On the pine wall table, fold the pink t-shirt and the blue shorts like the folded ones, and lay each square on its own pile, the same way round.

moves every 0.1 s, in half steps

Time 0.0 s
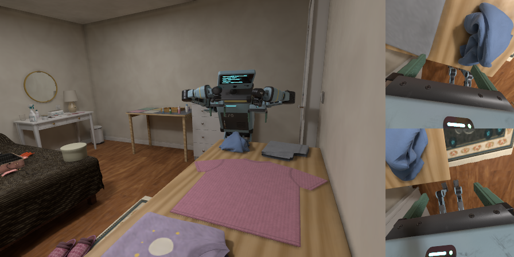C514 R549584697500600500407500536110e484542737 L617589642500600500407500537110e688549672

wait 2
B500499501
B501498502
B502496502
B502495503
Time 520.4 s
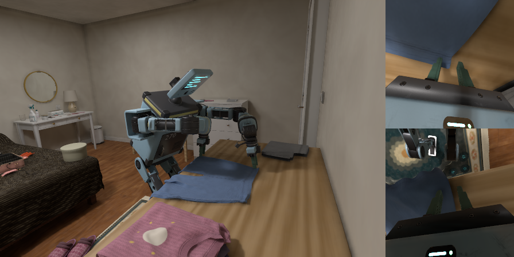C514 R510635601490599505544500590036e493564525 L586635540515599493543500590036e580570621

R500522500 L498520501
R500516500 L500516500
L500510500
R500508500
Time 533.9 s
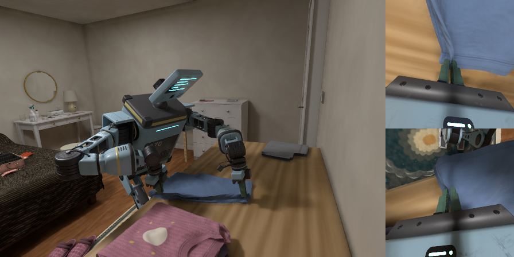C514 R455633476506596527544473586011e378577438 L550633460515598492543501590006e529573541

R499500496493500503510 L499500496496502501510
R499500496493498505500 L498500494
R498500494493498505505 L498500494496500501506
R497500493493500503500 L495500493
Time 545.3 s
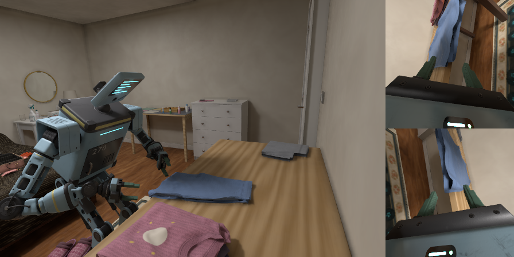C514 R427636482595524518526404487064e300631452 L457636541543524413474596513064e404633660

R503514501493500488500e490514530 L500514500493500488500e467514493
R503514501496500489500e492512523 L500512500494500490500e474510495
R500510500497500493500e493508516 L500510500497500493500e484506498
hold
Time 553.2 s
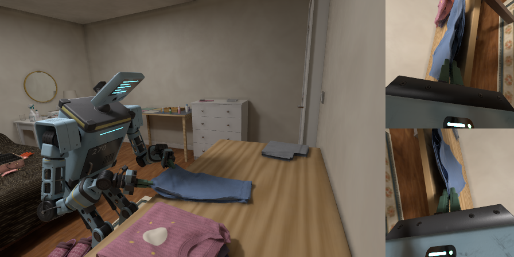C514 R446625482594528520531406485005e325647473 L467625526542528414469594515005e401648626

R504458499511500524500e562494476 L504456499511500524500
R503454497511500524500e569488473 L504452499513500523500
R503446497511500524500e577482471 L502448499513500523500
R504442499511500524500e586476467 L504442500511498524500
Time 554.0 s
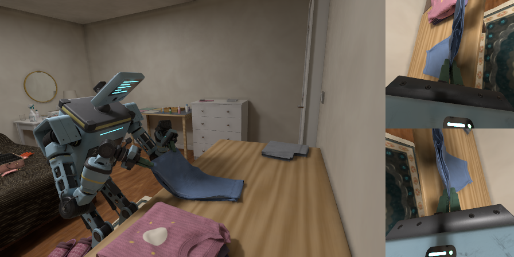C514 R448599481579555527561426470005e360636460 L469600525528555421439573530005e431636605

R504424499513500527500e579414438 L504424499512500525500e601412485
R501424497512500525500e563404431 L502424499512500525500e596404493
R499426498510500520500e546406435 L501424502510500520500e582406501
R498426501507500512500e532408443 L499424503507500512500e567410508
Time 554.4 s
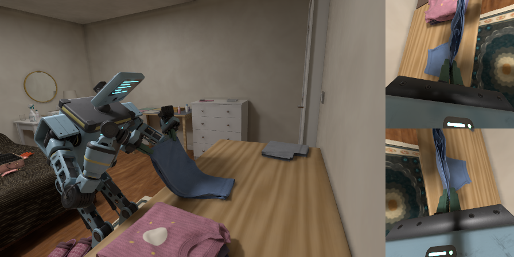C514 R448583481569565531572440465005e374616446 L469583525518565426428560535005e451617603

R496424501e520412447 L495424504e555412515
R493424503503500501500e511414451 L493426505501500502500e547416521
R490428506e504416455 L490428506e539416524
R488428507e500414461 L488428507e533414526
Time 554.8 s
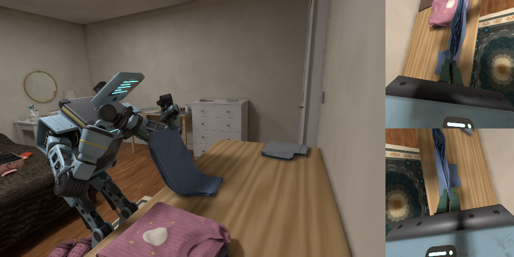C514 R446567482569566532573441464005e377598436 L468567526517566427427559536005e462598607

R486430508501500502500e501420470 L486428508499500503500e527414526
R483430506e509430484 L484430508e523414526
R482434509e505432485 L482434509e516422520
R482436509e499434485 L480436510e511432506
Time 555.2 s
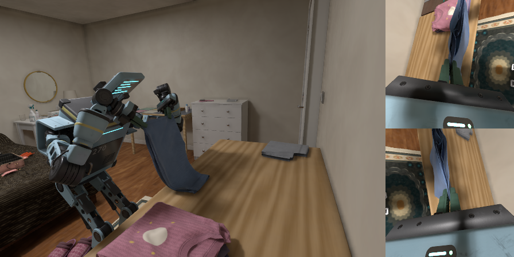C514 R443552484568566531573442464005e378581431 L464553528516566427427558536005e467580612

R481438507e492432484 L480436510e506434510
R480440510502500499500e494438490 L482440509e502434512
R480444510e499448498 L482444509501500502500e502438510
R482450509e497450499 L482450509e499444509
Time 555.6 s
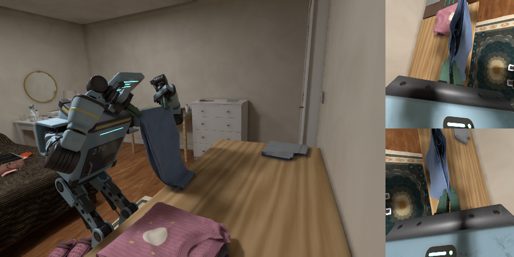C514 R438540486568566532573442464005e377568429 L460540529516566427426557536005e468566613

R484454508501500502500e490448497 L485452510e499452503
R484456508e491452499 L484456508e498458501
R485460506e490456497 L486460508e496458506
R487466505e486460497 L488466507e493460516
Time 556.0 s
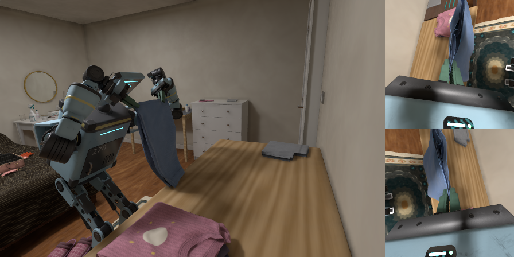C514 R435531487568566532573442464005e376557429 L457531531516566427427557536005e467556615

R493480503e488476496 L493480505
Re496490500 L496494501
hold
hold
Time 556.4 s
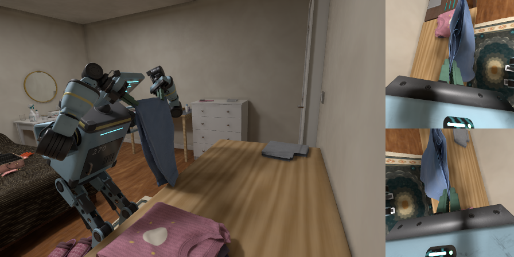C514 R435529487568566532573443464005e374554428 L456530531516566427426557536005e467553616

hold
hold
hold
hold
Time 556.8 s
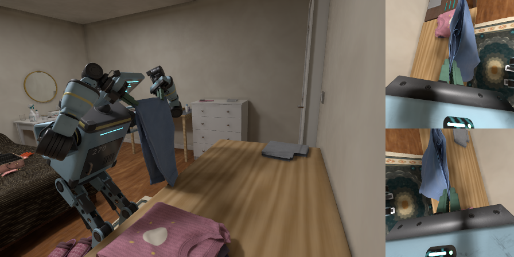C514 R434529488568566532573442464005e374554428 L456530531516566427427557536005e467553616

hold
hold
hold
hold
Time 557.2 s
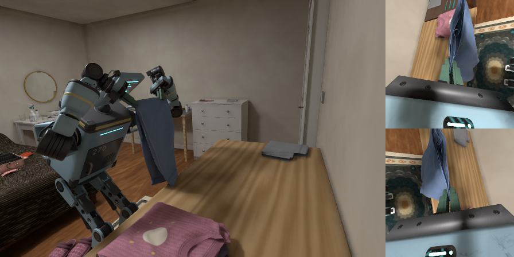C514 R434529488568566532573442464005e374554428 L456530531516566427427557536005e467553616

hold
hold
hold
hold
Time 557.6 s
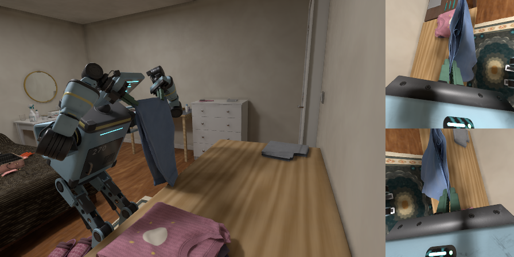C514 R434529488568566532573442464005e374554428 L456530531516566427427557536005e467553616

hold
hold
hold
hold
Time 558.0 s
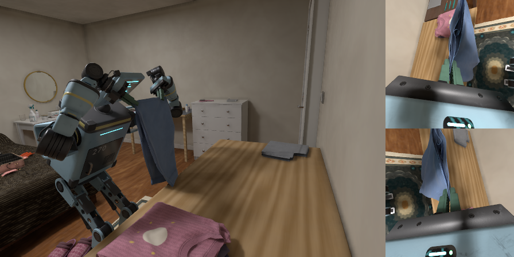C514 R434529488568566532573442464005e374554428 L456530531516566427427557536005e467553616

hold
hold
hold
hold
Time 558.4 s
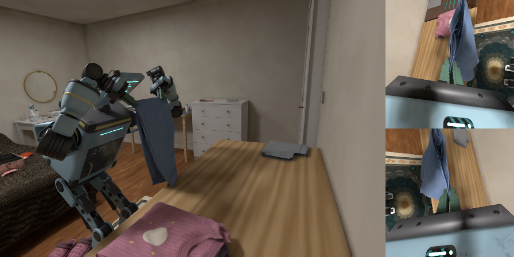C514 R434529488568566532573442464005e374554428 L456530531516566427427557536005e467553616

hold
hold
hold
hold
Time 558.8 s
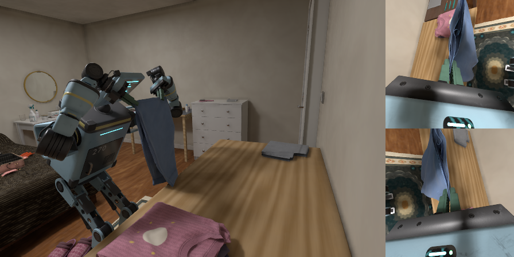C514 R434529488568566532573442464005e374554428 L456530531516566427427557536005e467553616

hold
hold
hold
hold
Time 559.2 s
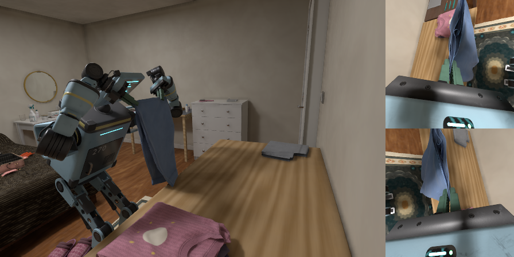C514 R434529488568566532573442464005e374554428 L456530531516566427427557536005e467553616

hold
hold
hold
hold
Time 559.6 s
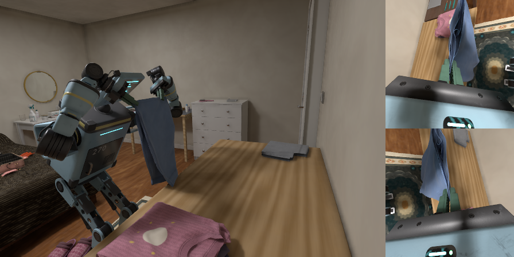C514 R434529488568566532573442464005e374554428 L456530531516566427427557536005e467553616

hold
hold
hold
hold
B500501500
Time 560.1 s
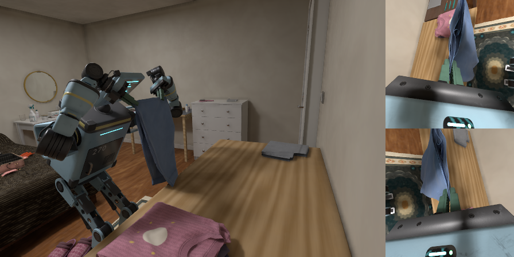C514 R434529488568566532573442464005e374554428 L456530531516566427427557536005e467553616

B500502500
B500504500
B499506500
B499508499
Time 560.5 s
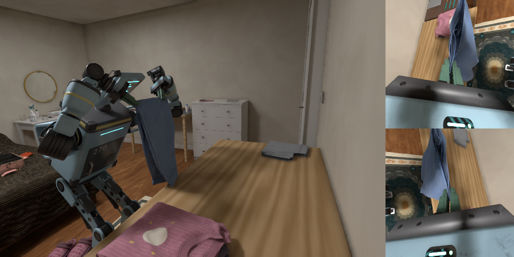C514 R435529489568566532573442464005e375554430 L457530533516566427427557536005e467553617

B499510499
B498512499
B498513499
B498515499
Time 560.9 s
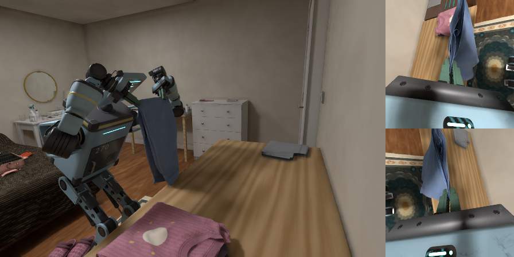C514 R436529493568566532573442464005e376554434 L458530537516566427427557536005e469553621

B498517499
B497519499
B497520499
B497522499
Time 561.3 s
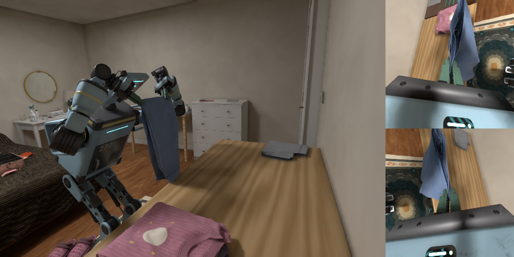C514 R438529501568566531573442463005e378554442 L460530545515566427427557537005e471553629

B497523499
B496525498
B496526498
B496528498
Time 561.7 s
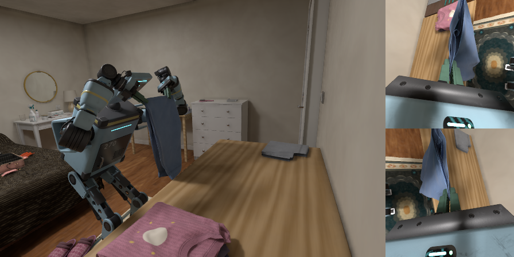C514 R441529510568566531573442463005e380554452 L463530554515566427427557537005e475553638

B496530498
B496531498
B495532498
B495533498
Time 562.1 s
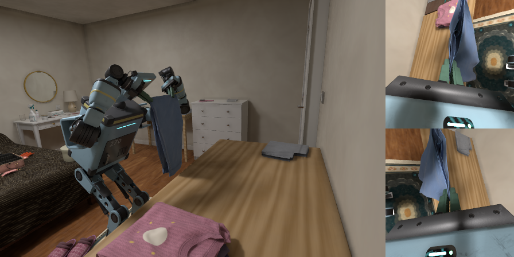C514 R445529523568566531573442463005e384554464 L467530566514566427427557537005e479553650

B495534498
B495535498
B495536498
B495537498
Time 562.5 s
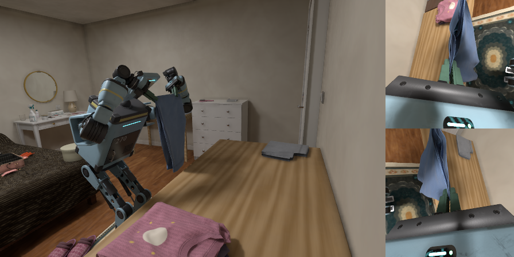C514 R450529537568566530572442462005e388554479 L472530580514566427427557538005e485553664

B495538498
B495538498
B494539497
B494540497
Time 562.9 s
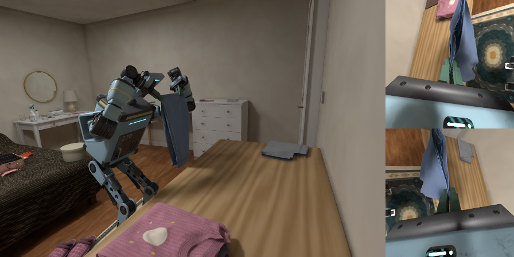C514 R455529552569566530572442462005e392554494 L477530595514566426428557538005e490553679

B494540497
B495540498
B495541498
B494541498
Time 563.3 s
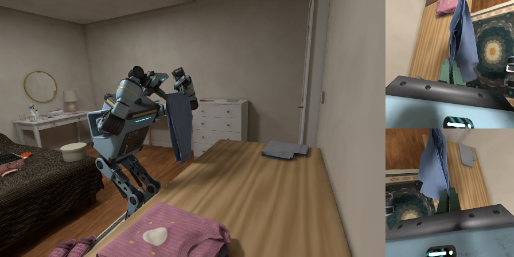C514 R460529568569566529572442461005e397554511 L483530611513566426428557539005e497553695

B494541497
B494541497
B494542497
B494541498
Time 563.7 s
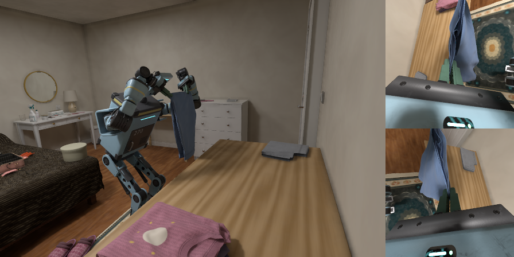C514 R465529584569566529572442460005e402554528 L489530627512566426428557540005e503553711

B494541498
B494540498
B495540497
B495540497
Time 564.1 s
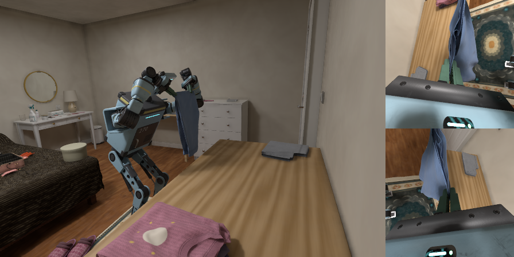C514 R471529600569566528571442460005e407554544 L494530643512566426429557540005e510553726

B495539498
B494538498
B494537498
B495537497
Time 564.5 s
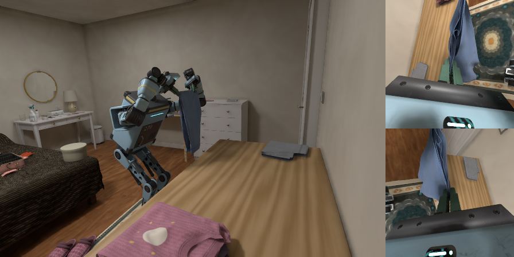C514 R476529615569566528571442460005e412554560 L500530658511566426429557541005e516553741

B495536498
B495535498
B495534498
B496532498
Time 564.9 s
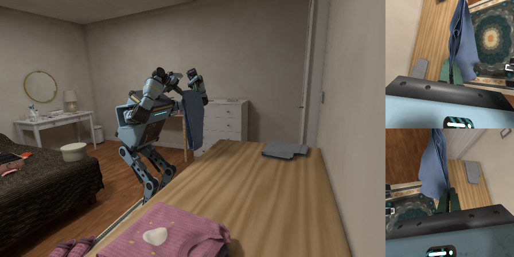C514 R481529629570566527571442459005e417554574 L505530672511566426429557541005e522553755

B496531498
B496530498
B496529498
B496528498
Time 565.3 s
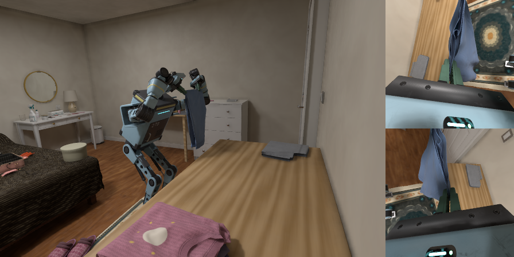C514 R486529641570566527571442459005e421554586 L510530683510566426429557541005e527553766

B496526498
B496524499
B497523499
B497521499
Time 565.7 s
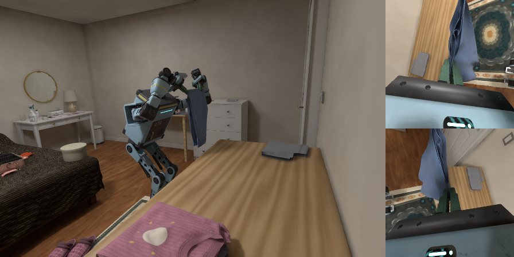C514 R489529651570566527570442458005e425554596 L514530693510566426429557542005e531553776

B497520499
B497518499
B498516499
B498514499
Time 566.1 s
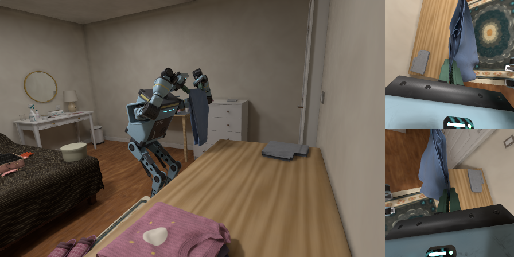C514 R492529658570566526570442458005e427554603 L517530700510566426430557542005e534553783

B498513499
B499511499
B499509499
B499507500
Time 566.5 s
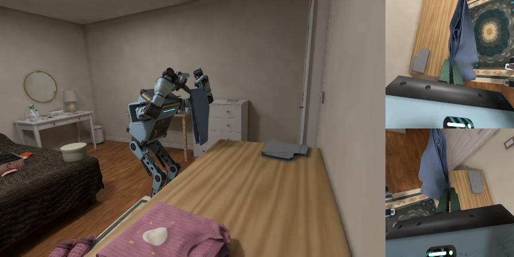C514 R494529662570566526570442458005e429554608 L519530704510566426430557542005e536553787

B499505500
B499503500
hold
hold
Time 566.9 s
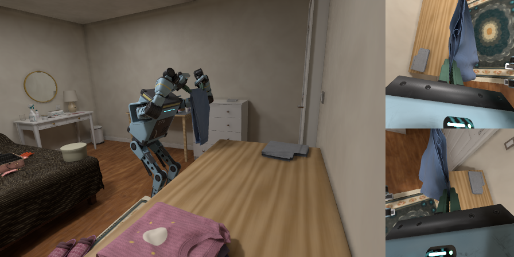C514 R494529664570566526570442458005e429554609 L519530706510566426430557542005e537553788

hold
hold
hold
hold
L500500500
